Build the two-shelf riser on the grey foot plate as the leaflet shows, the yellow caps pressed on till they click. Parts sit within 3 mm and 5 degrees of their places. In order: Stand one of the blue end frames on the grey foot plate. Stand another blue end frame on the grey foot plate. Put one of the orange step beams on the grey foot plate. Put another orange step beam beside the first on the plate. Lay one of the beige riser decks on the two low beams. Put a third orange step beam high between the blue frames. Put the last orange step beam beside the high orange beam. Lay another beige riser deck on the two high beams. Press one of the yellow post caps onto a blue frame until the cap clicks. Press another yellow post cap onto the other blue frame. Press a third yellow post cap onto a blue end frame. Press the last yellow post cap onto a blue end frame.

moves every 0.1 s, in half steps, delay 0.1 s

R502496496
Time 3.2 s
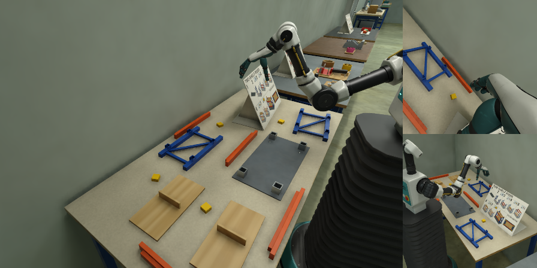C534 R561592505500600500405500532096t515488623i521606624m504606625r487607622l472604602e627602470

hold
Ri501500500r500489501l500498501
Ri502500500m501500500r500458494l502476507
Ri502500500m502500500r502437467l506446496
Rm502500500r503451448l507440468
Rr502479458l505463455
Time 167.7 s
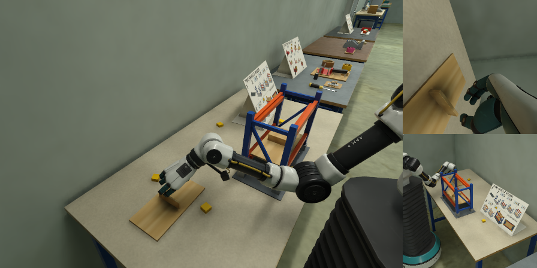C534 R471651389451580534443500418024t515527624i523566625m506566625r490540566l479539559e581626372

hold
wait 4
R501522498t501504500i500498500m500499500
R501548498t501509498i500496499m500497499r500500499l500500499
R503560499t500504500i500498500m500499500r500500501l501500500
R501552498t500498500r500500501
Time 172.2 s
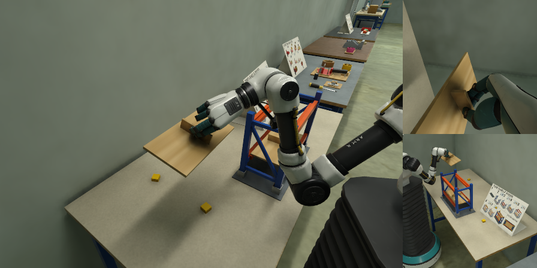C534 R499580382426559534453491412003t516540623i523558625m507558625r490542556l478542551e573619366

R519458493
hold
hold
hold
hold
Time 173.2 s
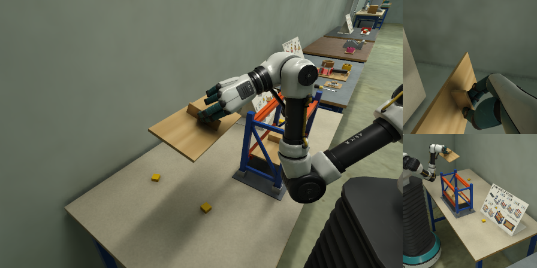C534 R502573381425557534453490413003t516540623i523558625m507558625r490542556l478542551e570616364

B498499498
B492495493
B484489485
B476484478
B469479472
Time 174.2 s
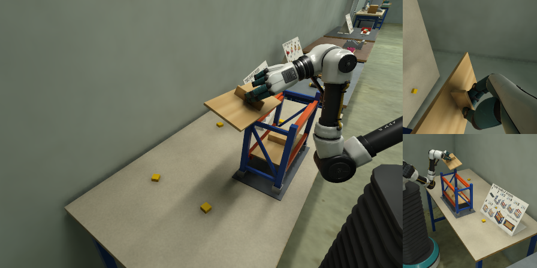C534 R541573412431556545439489421003t516540623i523558625m507558625r490542556l478542551e602617383

B470481472
B476484478
B484489485
B493495493
hold
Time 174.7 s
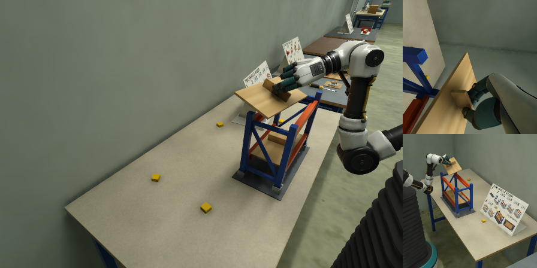C534 R563573425435556551433489426003t516540623i523558625m507558625r490542556l478542551e623616392

hold
hold
hold
hold
hold
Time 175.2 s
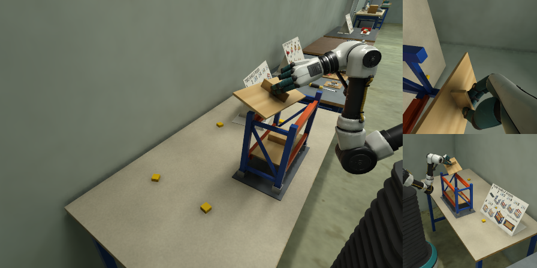C534 R562573425435557551433489427003t516540623i523558625m507558625r490542556l478542551e624616393

hold
hold
hold
hold
R510498507498498499500
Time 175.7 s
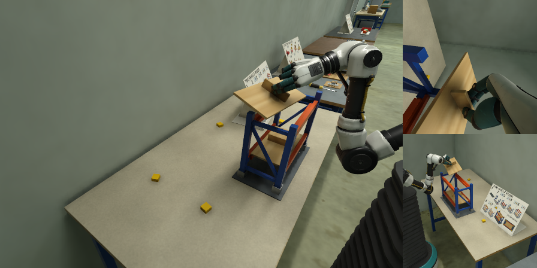C534 R562573425435557551433490426003t516540623i523558625m507558625r490542556l478542551e624616392

R519502520496494498500
R529506538497492496500
R533506547496490494500
R537506548496490489500
R539504545493490486500
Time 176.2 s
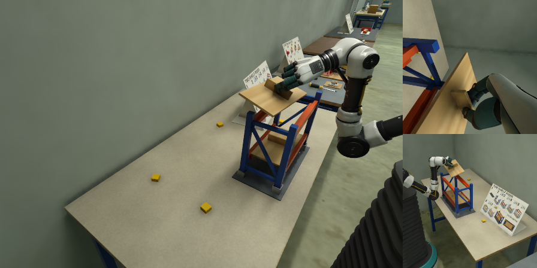C534 R568576435435561545437491423003t516540623i523558625m507558625r490542556l478542551e641618424

R540504543492490485500
R542502542490490484500
R548504540489490481500
R551510537490492480500
R545530528490494484500
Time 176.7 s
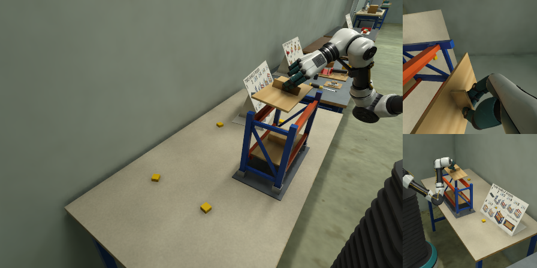C534 R580579447443575535443494418003t516540623i523558625m507558625r490542556l478542551e674599456

R530548512492496489500
R514560502496498494500
R504558497
R497538496
R496512498
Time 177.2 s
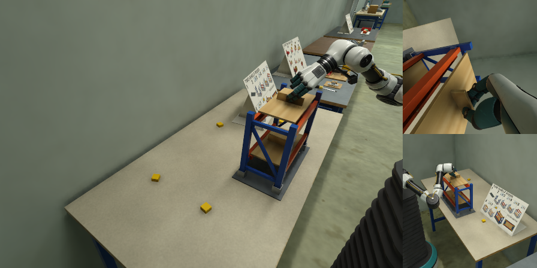C534 R585593449447579531444494418003t516540623i523558625m507558625r490542556l478542551e693590460

hold
hold
hold
hold
hold
R495496496
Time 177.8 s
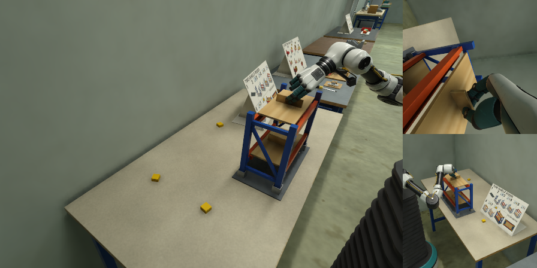C534 R585593449447579531444494418003t516540623i523558625m507558625r490542556l478542551e693590460

hold
hold
hold
hold
R499500497497500496500
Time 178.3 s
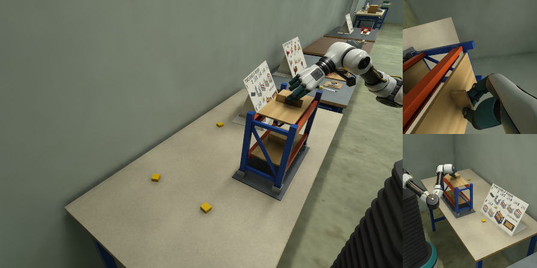C534 R584593449447579531444494418003t516540623i523558625m507558625r490542556l478542551e692592459

R499504497496500494500
R500506496494500493500
R500506496494500493500
R500506496494500493500
R499506497
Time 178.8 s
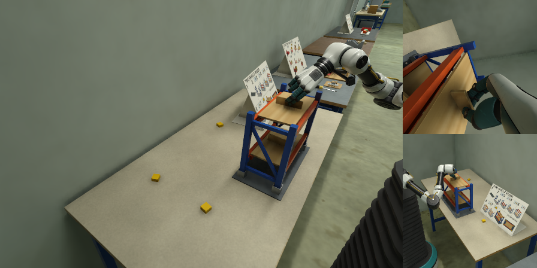C534 R585596449451583528443494418003t516540623i523558625m507558625r490542556l478542551e688595458

R496504500499500497500
R493502501
R491500500502500501500
R496504498505500504500
R502508496507500508500
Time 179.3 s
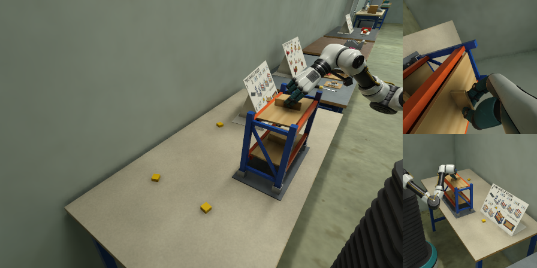C534 R584597449452583527443494418003t516540623i523558625m507558625r490542556l478542551e687598456

R505508494506500507500
R503506493504500506500
R501502494
hold
R497500496
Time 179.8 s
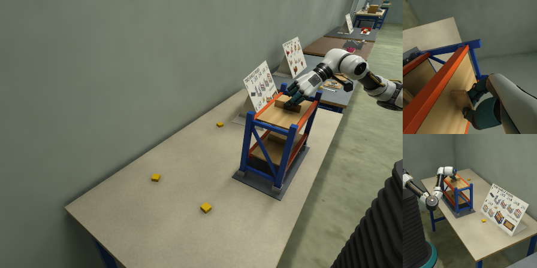C534 R584599449448579530444494418003t516540623i523558625m507558624r490542556l478542551e693595458

hold
R497496496
hold
hold
hold
hold
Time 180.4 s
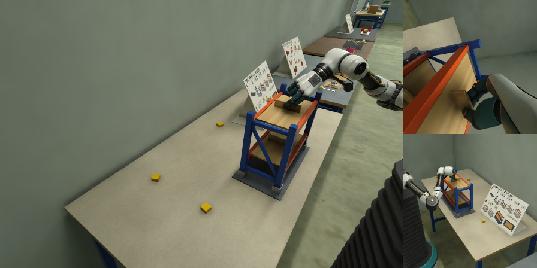C534 R584599449448580530444494418003t516540623i523558625m507558624r490542556l478542551e692595457

hold
R496494498
R496492500
R496494498
R497500496t501511496i499493498m499494498
Rt500504499i500498499m500498499
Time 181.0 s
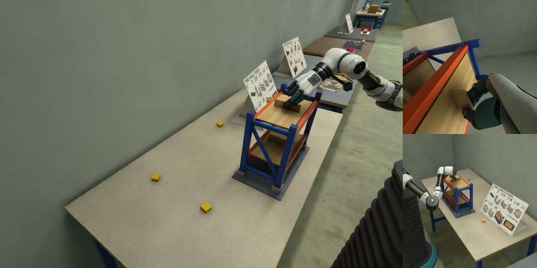C534 R584599449448580530444494418003t516540623i523558625m507558625r490542556l478542551e692596457

Rt500499500i500501500m500501500
Rt500498500i500502500m500502500
hold
hold
R499494497t500495500i500505500m500504500r500500501l500500501
R499468497t500493501m500505500r500500503l500498503
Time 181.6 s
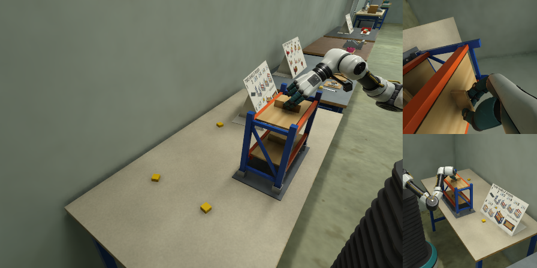C534 R584599449448580530444494418010t515536623i524561625m506561625r490542556l478542551e692595457

R496438503498502499500t500492501i500505500m500505500r500499503l501497504
R489426532496512500500t500484501i500513500m500513500r500498507l501499503
R480432566491524500500l501500502
R476450597487536500500t500490500r500500504l500500502
R476466617485542499500r500500502
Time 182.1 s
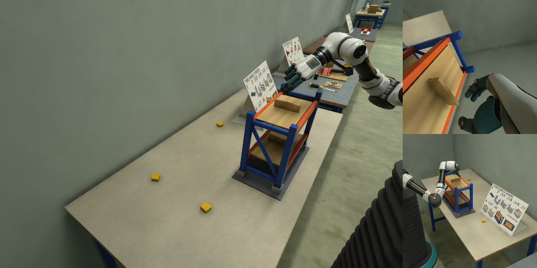C534 R581584462453582533432489428042t515519624i524576625m506576625r490540564l478540556e682593459

R480484628484546501500r500500502l500500502
R486496628484546501500
R494510630482548500500l501500502
R503524625482548500500
R515546615483548499500
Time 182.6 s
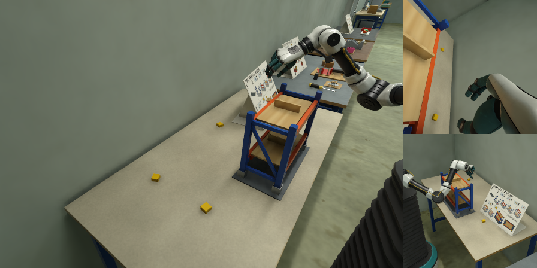C534 R579585496467588535409480464044t515517624i524576625m506576625r490540566l479540559e671593458

R527564603483548494500l500499501
R540584585480548491500
R547594569480546491500
R556600559480546491500
R560600550480544491500
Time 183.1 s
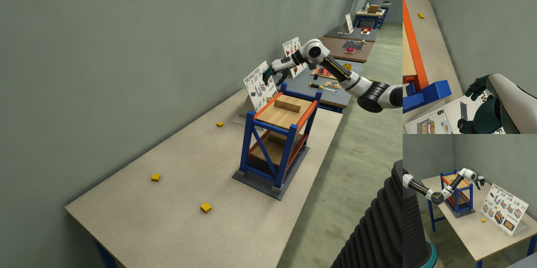C534 R589608518487595527402484507044t515517624i524576625m506576625r490540566l478539559e675596457

R564600548480546491500
R566598548479548492500
R567598549478548496500
R568600548478548499500
R566598544482548500500
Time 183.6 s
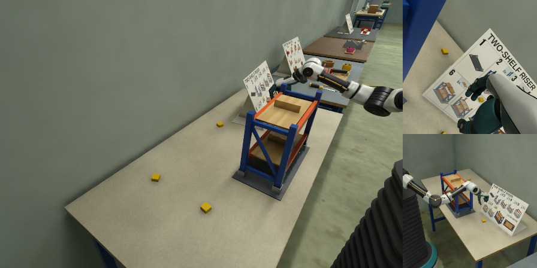C534 R605632529499599511411494546044t515517624i524576625m506576625r490540566l478539560e680599456

R561596535484542501500
R544582523489530499500
R524566509494518499500
R509536500
hold
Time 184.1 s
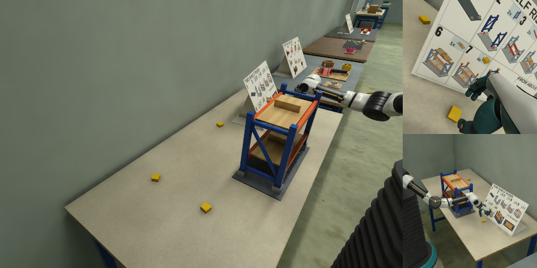C534 R617655536500600499428501569044t515517624i524576625m506576625r490540566l478539560e679603453

R502496496
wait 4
R502494496
hold
hold
hold
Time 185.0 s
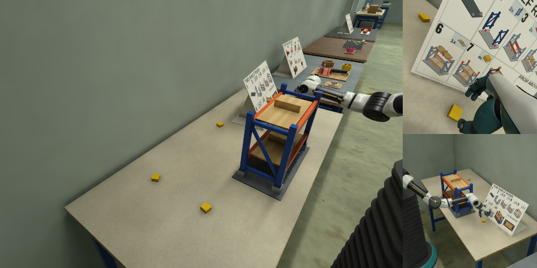C534 R617655536500600499428501569044t515517624i524576625m506576625r490540566l478539560e679604453

R503522495t500501500
R503548495t500506500i500497500m500498500r500500499l501500499
R501560494t500501500i500499500m500501500r500499500l501500500
R500550496t500506500i500497500m500497500r500500499
R502532496t499500500r500500501
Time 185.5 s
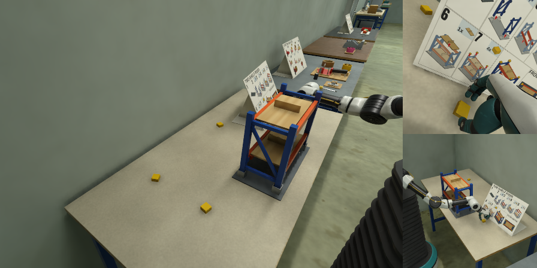C534 R617666536500600499428501569040t515520624i524575625m506576625r490540566l479539559e674606451

R502514496502502501500t500509498i500496499m500496499r500500499l500500499
R502500496t500499500i500499500m500499500r500500501l500500501
Rm500500501
Rl500500501
Rt500503500i500496500m500496500
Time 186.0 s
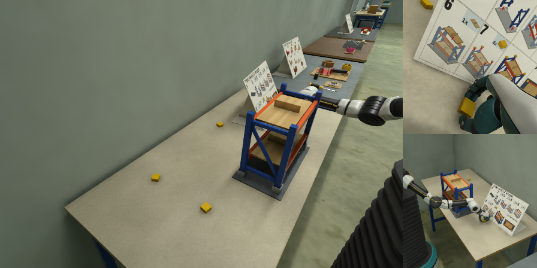C534 R617669536500600500428500570035t515522624i524572625m506573625r490540566l479539560e673607450

Rm500495500
Rt500504500i500496500m500495500
Rt500504500i500496500m500495500
Ri500496500m500495500
Rt500499500i500501500m500499500
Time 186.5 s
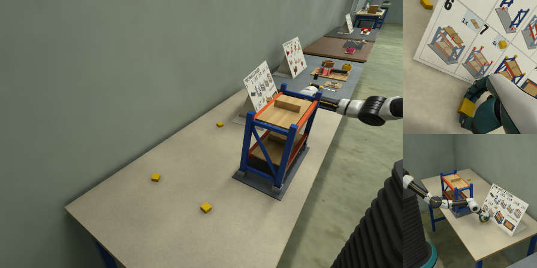C534 R617669536500600500428500570026t515525624i524567625m506567626r490540567l479539560e673607450

Rt500510498i499496499m500496498r500500498l500501499
Rt502521494i499492497m499492496r500500497l501500497
Rt502527491i499487496m499488495r500500497l501500497
Rr500500497l501501497
R500492496t502526491m500487495r500500497l501501497
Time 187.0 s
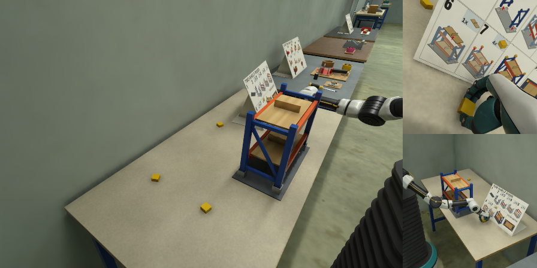C534 R617669536500600500428500570024t515528624i524566625m506566625r490540563l479539557e673607450

R500482496r500500497
R502468496r500500497l500500498
R502452496
R502444496r500501497l500500498
R502444496
